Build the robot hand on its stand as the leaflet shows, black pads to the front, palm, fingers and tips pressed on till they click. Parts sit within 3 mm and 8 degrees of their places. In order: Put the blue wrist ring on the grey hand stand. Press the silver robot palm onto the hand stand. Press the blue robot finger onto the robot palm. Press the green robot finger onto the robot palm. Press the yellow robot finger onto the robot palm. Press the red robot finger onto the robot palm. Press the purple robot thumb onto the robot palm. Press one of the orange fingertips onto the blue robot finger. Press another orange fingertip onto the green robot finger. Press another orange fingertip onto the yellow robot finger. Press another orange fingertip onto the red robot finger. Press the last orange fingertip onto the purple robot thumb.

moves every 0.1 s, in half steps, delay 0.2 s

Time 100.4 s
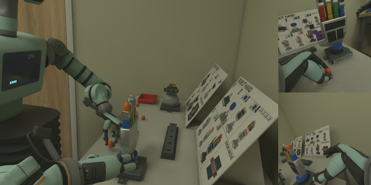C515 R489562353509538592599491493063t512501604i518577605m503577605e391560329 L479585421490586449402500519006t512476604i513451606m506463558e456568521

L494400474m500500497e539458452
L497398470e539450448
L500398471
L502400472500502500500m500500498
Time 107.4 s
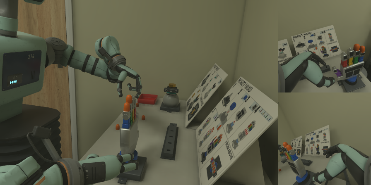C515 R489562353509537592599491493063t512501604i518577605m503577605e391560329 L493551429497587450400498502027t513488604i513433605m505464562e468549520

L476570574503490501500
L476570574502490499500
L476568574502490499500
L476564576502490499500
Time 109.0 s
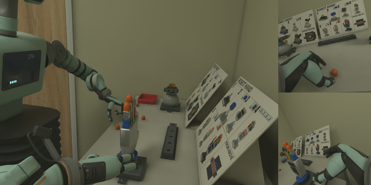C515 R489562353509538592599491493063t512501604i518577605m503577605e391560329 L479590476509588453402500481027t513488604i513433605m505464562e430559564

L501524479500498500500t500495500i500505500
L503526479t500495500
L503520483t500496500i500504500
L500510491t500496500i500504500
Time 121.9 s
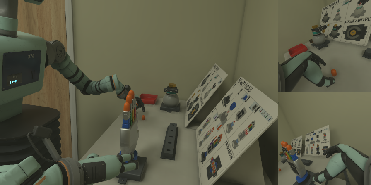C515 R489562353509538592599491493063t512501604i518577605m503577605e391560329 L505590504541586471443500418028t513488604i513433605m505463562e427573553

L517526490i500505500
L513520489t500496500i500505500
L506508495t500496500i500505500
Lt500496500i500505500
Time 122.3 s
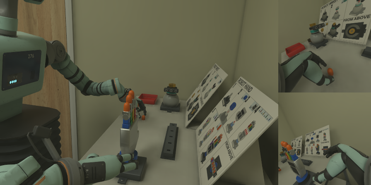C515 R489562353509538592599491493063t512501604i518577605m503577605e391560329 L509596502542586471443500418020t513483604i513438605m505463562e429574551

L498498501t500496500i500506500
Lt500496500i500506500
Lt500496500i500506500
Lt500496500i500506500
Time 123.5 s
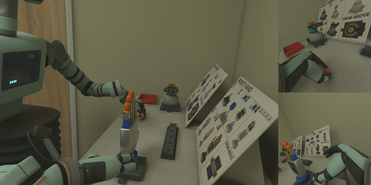C515 R489562353509538592599491493063t512501604i518577605m503577605e391560329 L509596501542586471442500418006t513475604i513450605m505463560e429574550

L493434439500522500500m500500497
L490432427500528500500
L490430423500530500500e550492461
L489430421500530500500m500500498e554488456
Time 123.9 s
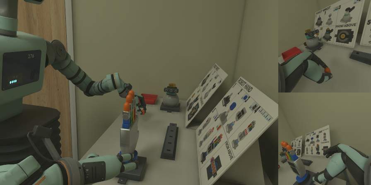C515 R489562353509538592599491493063t512501604i518577605m503577605e391560329 L508583491538586466433500426006t513475604i513450605m505463557e437574544

L491432420498530501500e554486450
L491434420498530501500e552482446
L488436419500530500500m500499498e551478444
L489438417500530500500
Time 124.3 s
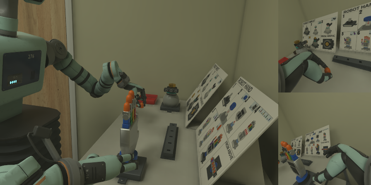C515 R489562353509538592599491493063t512501604i518577605m503577605e391560329 L506567471527586457416500446006t513475604i513450605m505463555e448571533

L489438417498530501500
L489438417498532501500
L488440415499532498500
L487442413499532498500
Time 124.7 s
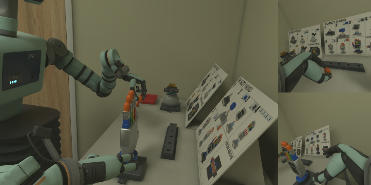C515 R489562353509538592599491493063t512501604i518577605m503577605e391560329 L504556454518586453407500464007t513475604i513450605m505462553e459564520

L487444413498532501500
L489446412498534501500
L489448412497534499500
L488450410497534499500
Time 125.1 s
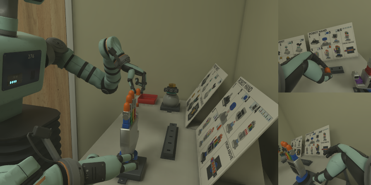C515 R489562353509538592599491493063t512501604i518577605m503577605e391560329 L501544434506587451401500487007t513475604i513450605m505462553e467555506

L488454410497532499500
L490464418497530499500
L492476433497526499500
L495504462497514499500
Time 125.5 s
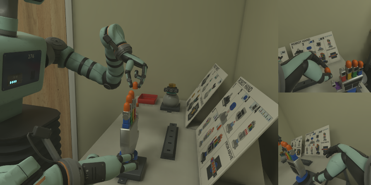C515 R489562353509538592599491493063t512501604i518577605m503577605e391560329 L499534414493587451401500513007t513475604i513450605m505462553e470546492

L497530490
L500526504
hold
hold
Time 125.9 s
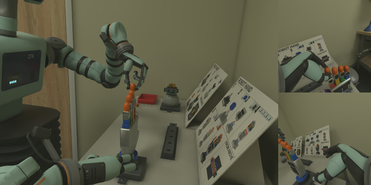C515 R489562353509538592599491493063t512501604i518577605m503577605e391560329 L498537406489586451402500522007t513475604i513450605m505462553e468547489

hold
hold
hold
L499498503500502500500
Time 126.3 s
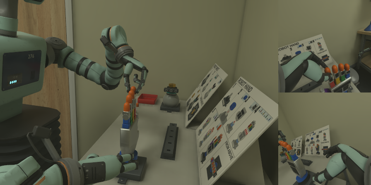C515 R489562353509538592599491493063t512501604i518577605m503577605e391560329 L498537406489586451402500521007t513475604i513450605m505462553e468548490

hold
L497496504
hold
hold
L498500501501500502500
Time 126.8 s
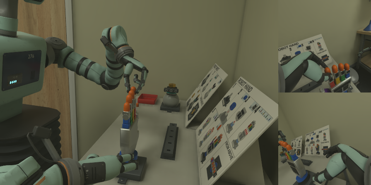C515 R489562353509538592599491493063t512501604i518577605m503577605e391560329 L498537406489586451403500522007t513475604i513450605m505462553e468548490

L498504501501500506500t502490497
L499506503
L499508503
hold
hold
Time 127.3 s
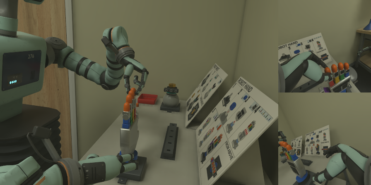C515 R489562353509538592599491493063t512501604i518577605m503577605e391560329 L498539406486586451403497522006t513475604i513450605m505462553e468548490

L497498504
hold
hold
hold
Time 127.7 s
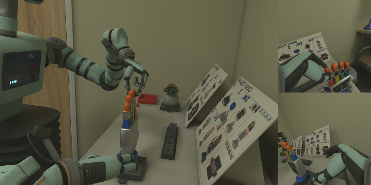C515 R489562353509538592599491493063t512501604i518577605m503577605e391560329 L498540406486586451403497522006t513475604i513450605m505462553e468549490

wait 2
L497496504
hold
L497496504
hold
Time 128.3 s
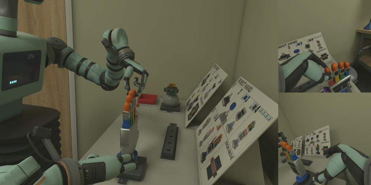C515 R489562353509538592599491493063t512501604i518577605m503577605e391560329 L498540406486586451403497522006t513475604i513450605m505462553e468549490

hold
L497504504t502484495i503517493m500501501
L497514504t503475490i505526488
L497516504t503472488i506528485
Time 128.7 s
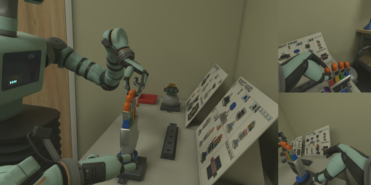C515 R489562353509538592599491493063t512501604i518577605m503577605e391560329 L498540406486586451403497522006t513474604i513450605m505462553e468549490

L497514504m500500499
L496512502
hold
hold
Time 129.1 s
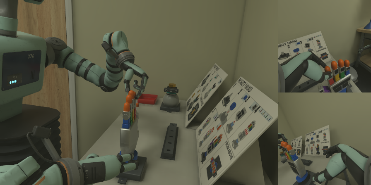C515 R489562353509538592599491493063t512501604i518577605m503577605e391560329 L498542407487586451403498522003t515473604i513451605m505463553e467551491

L496500502
L496492502
L496492502
hold
hold
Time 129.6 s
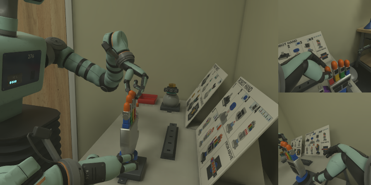C515 R489562353509537592599491493063t512501604i518577605m503577605e391560329 L498542406487586451403497522004t514473604i513451605m505463553e468550490

L497494504
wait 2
Lt501486495i503515494
L497496504t501500500i500501500
Lt500501500i500499500
Lt500501500i499499500
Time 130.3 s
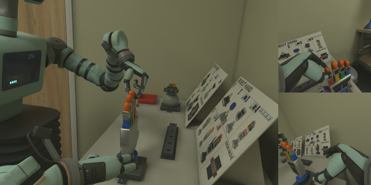C515 R489562353509538592599491493063t512501604i518577605m503577605e391560329 L498542406487586451403497522005t513474604i514450606m505463553e468550491

Lt500501500i500499500
Lt500502500i500498500
Lt500506500i500493499m500500503
Lt500505500m500501504
Lt499502500i499496500m500501507
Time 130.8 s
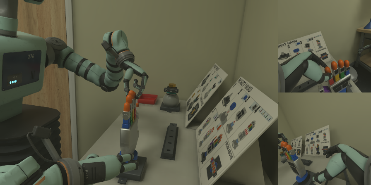C515 R489562353509538592599491493063t512501604i518577605m503577605e391560329 L498542407486586451403497522011t513478604i513446606m505463553e468550490

Lm500501506
L497494504t500503500i500497500m500500505
L497474504t500508500i500492500m500500502e503488488
L499454507500498500500t500508500m500499502
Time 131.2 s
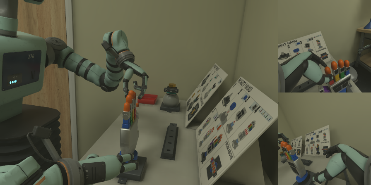C515 R489562353509538592599491493063t512501604i518577605m503577605e391560329 L498541407486586451403497522015t513480604i512441605m505464561e468550490

L504452531500490500500
L509464560499482498500
L510484586499478498500
L510504604500474500500
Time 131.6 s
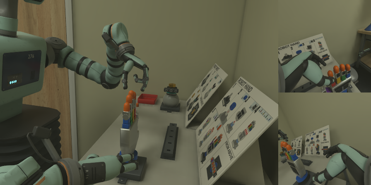C515 R489562353509537592599491493063t512501604i518577605m503577605e391560329 L499533413490586450401498515027t513488604i512434605m505463562e470546493

L508520609502474499500e492530577
L503532607502478499500e483538579
L501540604503480501500e475540583
L501544604501480502500e466542583
